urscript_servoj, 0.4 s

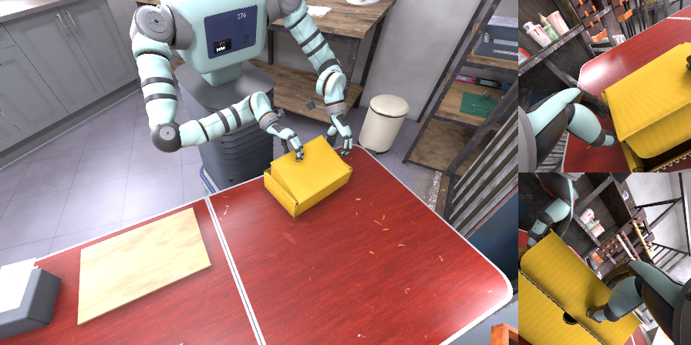R joints 54 31 -73 115 13 -110 123, 496 -30 105, 56 0 -83, 83 1 56, 43, tips 12 10 104, 17 66 105, 3 66 105. L joints 39 30 -31 109 49 -97 90, 533 105 82, 1 -26 -97, -99 -12 3, 35, tips 13 -15 105, 18 -63 106, 3 -63 105. Torso joints 185. Base. Camera 893 -396 636, -57 34 -75, 55 83 -5
servoj([0.9345, 0.5399, -1.2716, 2.0157, 0.2197, -1.9259, 2.1440]) # right
rq_move(119) # right
set_thumb([0.012, 0.010, 0.104]) # right
set_index([0.017, 0.066, 0.105]) # right
set_middle([0.003, 0.066, 0.105]) # right
servoj([0.6776, 0.5162, -0.5434, 1.8963, 0.8510, -1.6919, 1.5695]) # left
rq_move(144) # left
set_thumb([0.013, -0.015, 0.105]) # left
set_index([0.018, -0.063, 0.106]) # left
set_middle([0.003, -0.063, 0.105]) # left
set_torso([0.185])
set_base([0.000, 0.000, 0.0000])

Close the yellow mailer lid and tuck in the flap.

servoj([0.9361, 0.5417, -1.2521, 2.0136, 0.2580, -1.9117, 2.1283]) # right
rq_move(165) # right
set_thumb([0.013, 0.020, 0.104]) # right
set_index([0.017, 0.062, 0.105]) # right
set_middle([0.003, 0.064, 0.105]) # right
servoj([0.6773, 0.5115, -0.5485, 1.8788, 0.8552, -1.6900, 1.5670]) # left
set_thumb([0.012, -0.015, 0.104]) # left
set_index([0.018, -0.065, 0.106]) # left
set_base([0.000, 0.000, -0.0001])
